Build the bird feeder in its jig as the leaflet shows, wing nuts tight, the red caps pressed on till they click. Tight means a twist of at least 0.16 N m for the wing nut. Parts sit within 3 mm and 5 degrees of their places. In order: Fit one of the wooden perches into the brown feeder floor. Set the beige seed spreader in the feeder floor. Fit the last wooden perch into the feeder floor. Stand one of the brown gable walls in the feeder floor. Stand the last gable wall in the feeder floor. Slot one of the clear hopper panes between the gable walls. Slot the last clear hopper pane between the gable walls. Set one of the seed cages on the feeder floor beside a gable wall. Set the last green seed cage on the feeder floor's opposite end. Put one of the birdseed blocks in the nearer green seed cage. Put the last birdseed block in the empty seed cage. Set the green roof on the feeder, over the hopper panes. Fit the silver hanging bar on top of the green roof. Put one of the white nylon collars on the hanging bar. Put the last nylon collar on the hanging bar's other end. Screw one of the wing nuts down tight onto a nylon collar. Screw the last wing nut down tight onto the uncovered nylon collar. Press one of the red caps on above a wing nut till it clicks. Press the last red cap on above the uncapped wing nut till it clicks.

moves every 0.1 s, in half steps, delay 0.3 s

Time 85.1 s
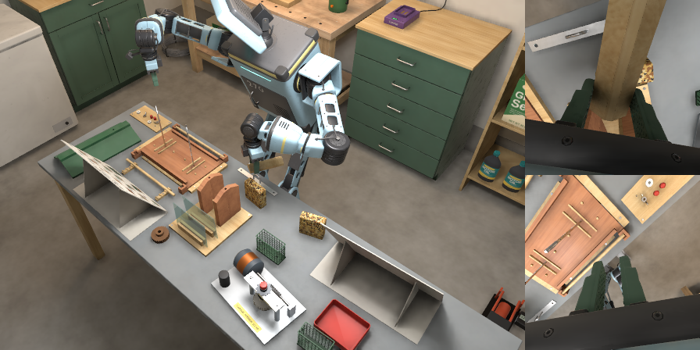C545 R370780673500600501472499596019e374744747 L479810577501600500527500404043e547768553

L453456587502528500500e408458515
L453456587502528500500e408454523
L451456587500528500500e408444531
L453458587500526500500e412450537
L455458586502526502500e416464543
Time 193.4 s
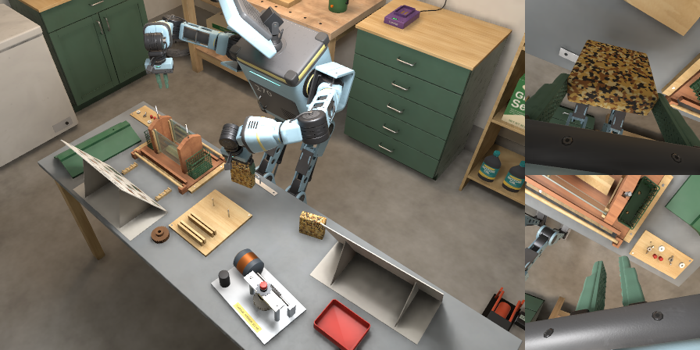C545 R381780666500600501400500497017e383747739 L466813576512596524409501541097e531740549

L450482533500462502500
L450482533500462500500
L450482533500462500500
L452482533500462500500e468478524
L450484533500462500500e468478526
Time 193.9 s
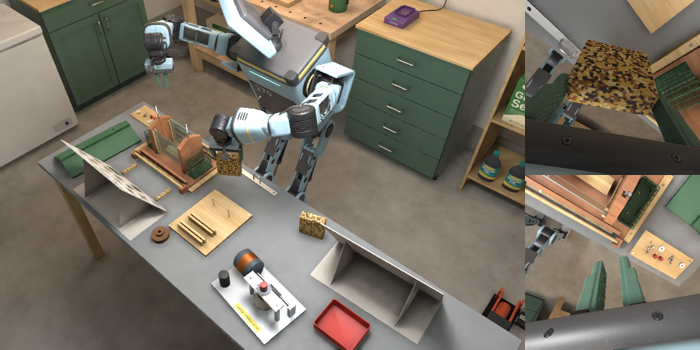C545 R381780666500600501400500497017e383747739 L452808586502596526400501505097e522736554

L450486533500462500500e466480528
L450486531500462500500
L450486531500462502500
L452494531500462500500
L452494531500462500500
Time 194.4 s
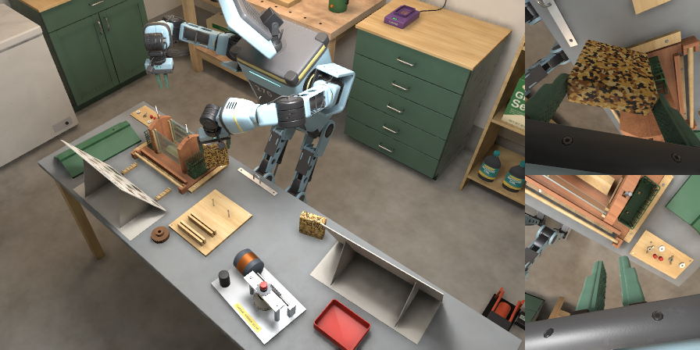C545 R381779666500600501400500497017e383747739 L438804595493597525405501469097e512731561

L452496531500462500500
L452500531500462502500
L458500528500468502500
L468500520500474500500
L482500512
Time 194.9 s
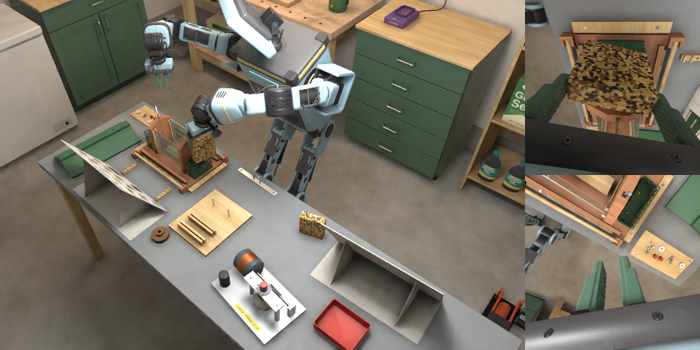C545 R381780666500600501400500497017e383747739 L425803603485597520423501436097e502728571

L494500504500496500500
L500498500
hold
hold
hold
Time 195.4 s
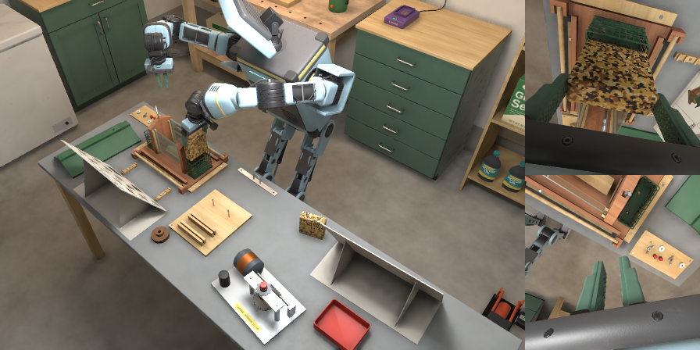C545 R381780666500600501400500497017e383747739 L418803607481597517434501425097e498727575

L502508498502500500500
L504518498502502500500
L502518498
L500510498
L500508500
L500508500
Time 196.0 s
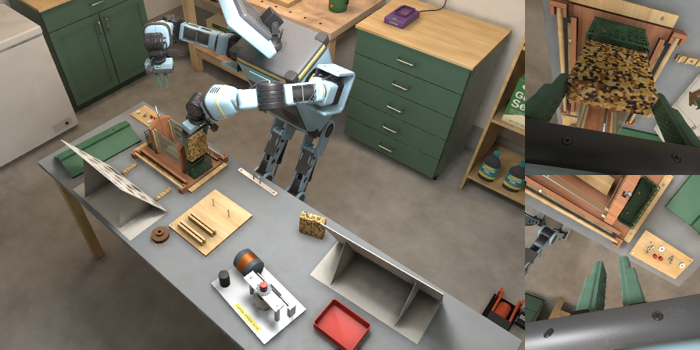C545 R381780666500600501400500497017e383747739 L419806607482597518433501426097e498729574

L500506500
hold
hold
hold
L502522500
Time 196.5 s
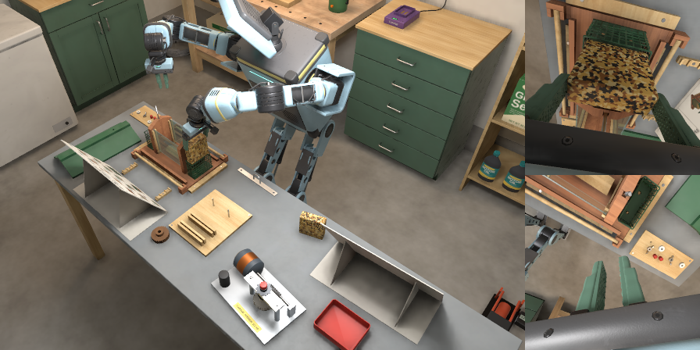C545 R381780666500600501400500497017e383747739 L419808606482597518433501426097e497730574

L502548500502500498500
L500564502
L500562500
L500548500
L500530500
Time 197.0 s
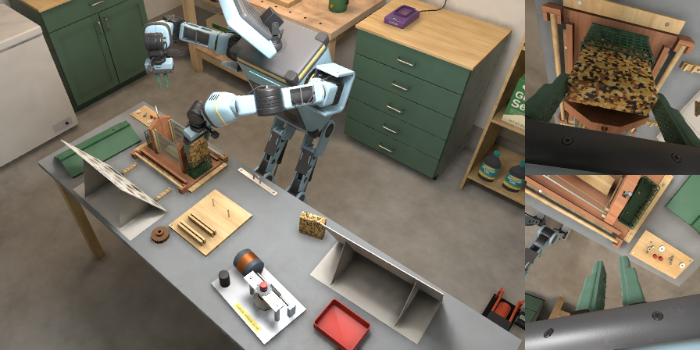C545 R381780666500600501400500497017e383747739 L419817606483597519433503426097e495735574

L502522500
L502518500
L500510500
hold
hold
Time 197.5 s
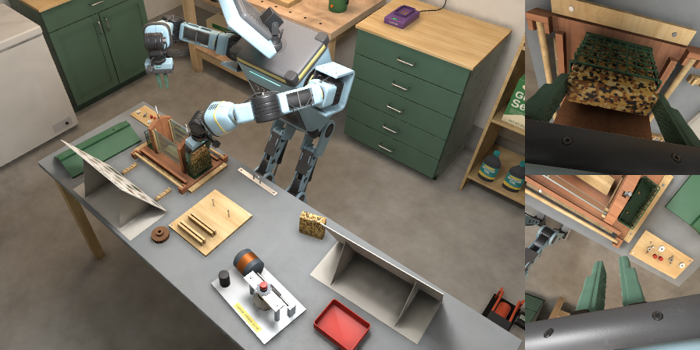C545 R381780666500600501400500497017e383747739 L419827606483597519433502426097e494740574

L500502500500500500512
hold
hold
hold
hold
hold
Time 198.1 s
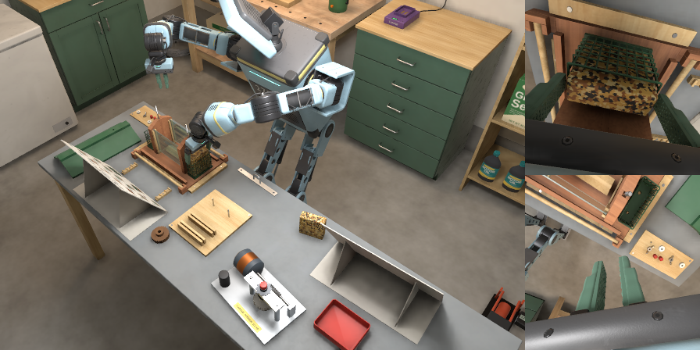C545 R381780666500600501400500497017e383747739 L419827606482597519433502426109e493740574

L500480500
L502458500
L506436496500502500500
L516430488500504500500
L542452468500512500500
L571484451500522500500
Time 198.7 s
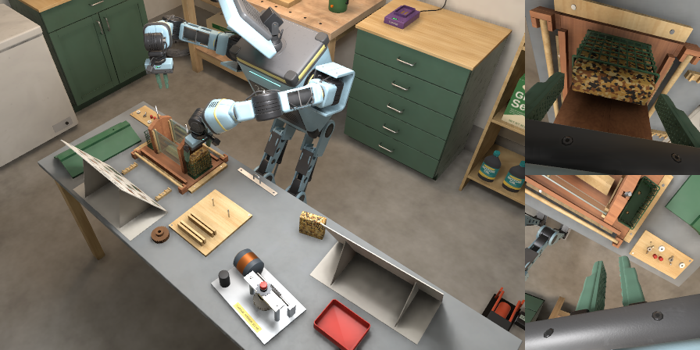C545 R381780666500600501400500497017e383747739 L420819606482597519433502426109e496735573

L585504439500526500500
L587508437500526500500
L587510439500526500500
L585510441500526500500
L585510441500526500500
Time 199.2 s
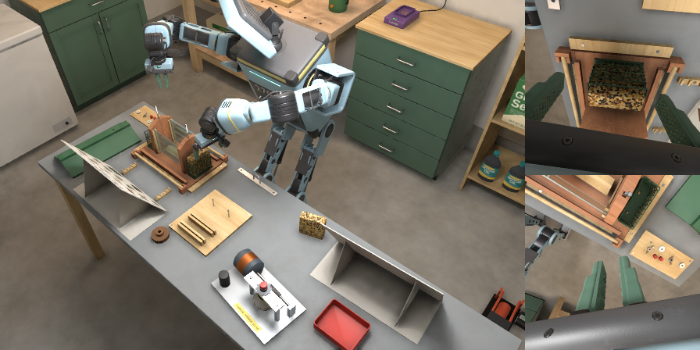C545 R381780666500600501400500497017e383747739 L438814593485596522420502440109e513731560

L587510439500526498500
L587510437500526498500e582512471
L587510439500526500500e582510477
L587510439500526500500
L587510439498524500500
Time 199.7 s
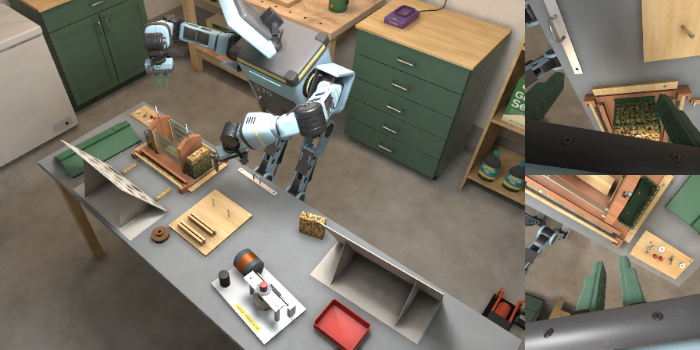C545 R381780666500600501400500497017e383747739 L461816577491596525408501462109e536735549

L587512439500524498500
L585508439500526498500
L587510439500526500500
L587510439500526500500e578530501
L589510437498526500500
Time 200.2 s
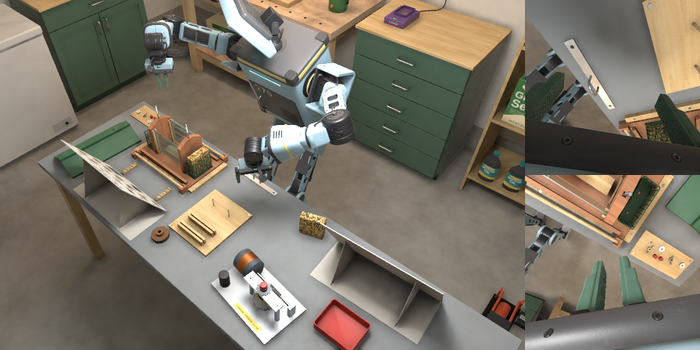C545 R381780666500600501400500497017e384747739 L485819560497596527401501485109e559740545

L589510437498526498500
L585508439500526498500
L585510439500526500500
L587510439500526500500
L587508439500526500500
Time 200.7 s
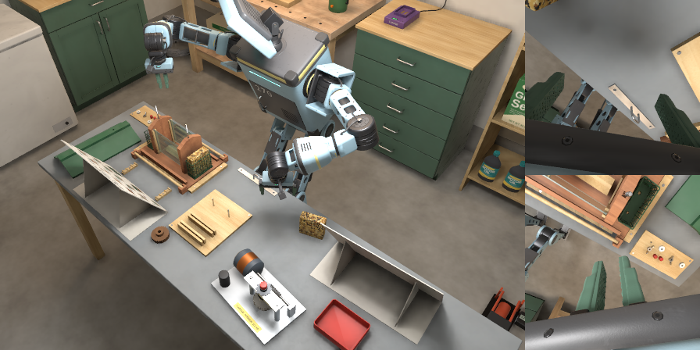C545 R381779666500600501400500497017e383747739 L509822544503596527401500510109e578747547

L583508441498524498500
L577508447498522498500
L558506459500518500500
L538504472500512500500
L520502486
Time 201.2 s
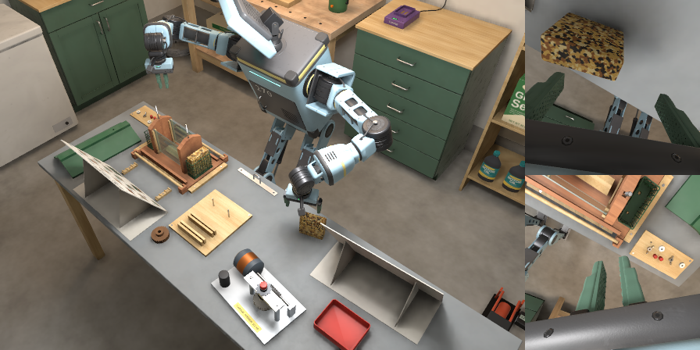C545 R381780666500600501400500497017e383747739 L532824528509596526406500533109e591751551

hold
hold
hold
L498522500500502500500
L496542500
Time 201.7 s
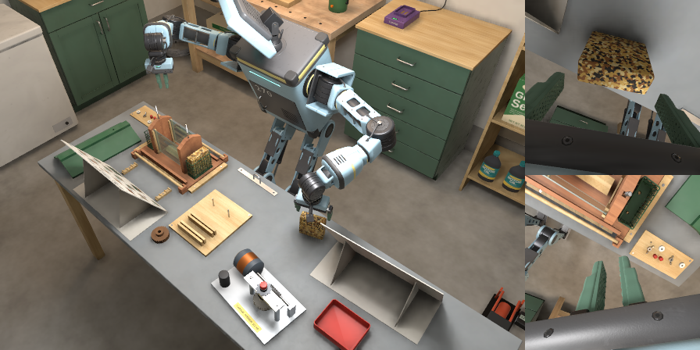C545 R381780666500600501400500497017e383747739 L537825524510596525407500538109e593752552

L498544500
L500532500
L500518500
hold
hold
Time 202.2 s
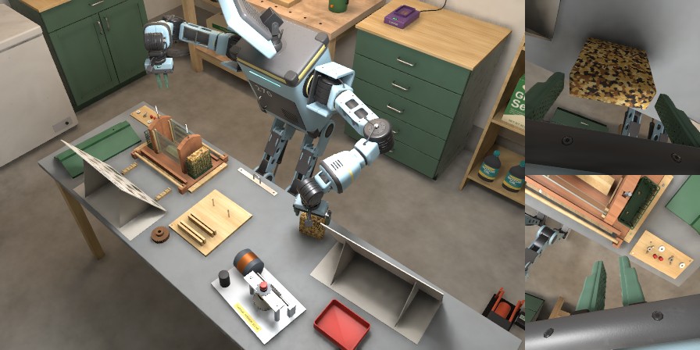C545 R381780666500600501400500497017e383747739 L537833524510596525408500539109e591755551

L500500500500500500477
hold
hold
hold
hold
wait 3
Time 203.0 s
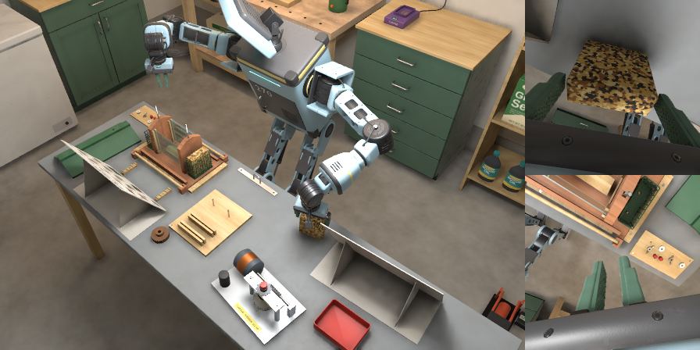C545 R381780666500600501400500497017e383747739 L537834524510596525408500539097e591755551

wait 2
L500476500
L498452504
L482434520500508500500
L466430542500518500500
L447434557500526500500
L437446569500530500500e470474488
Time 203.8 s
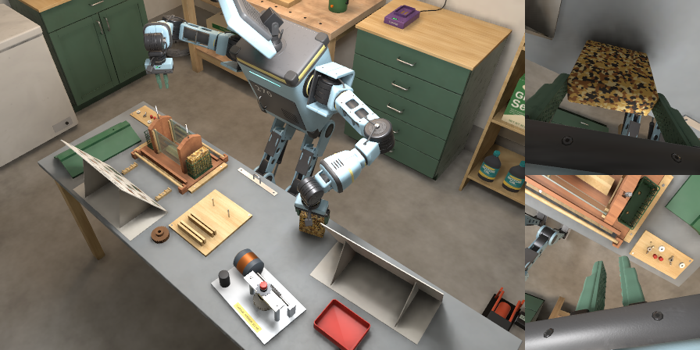C545 R381779666500600501400500497017e383747739 L536827525510596525408500539097e592753552

L433454575500532500500e458470488
L433456577502532500500e450468485
L433456575502532500500e444468485
L433454575500530500500e436464487
L433454575500530500500
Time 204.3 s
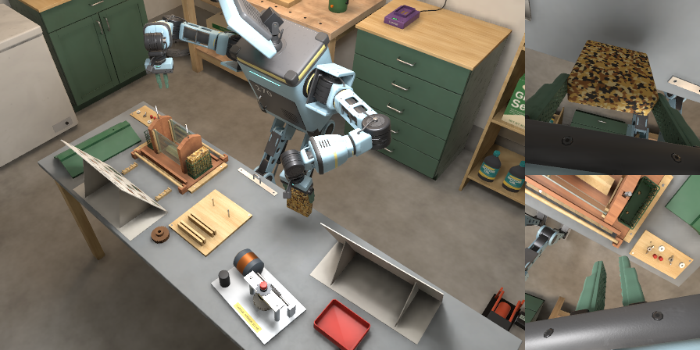C545 R381779666500600501400500497017e383747739 L521812542516596521422500562097e584746549

L433454575502532500500
L433454575502532500500
L433454575500532500500e418458503
L433456575500532500500e410460509
L433454575502532502500e410460517
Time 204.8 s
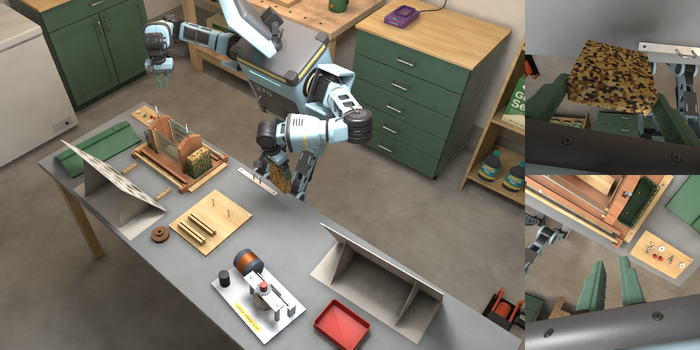C545 R381780666500600501400500497017e383747739 L503799563522596515444500583097e564736547

L433454575502532502500
L433454575500530500500
L433456575500530500500
L433456575500532500500
L433454575500532500500
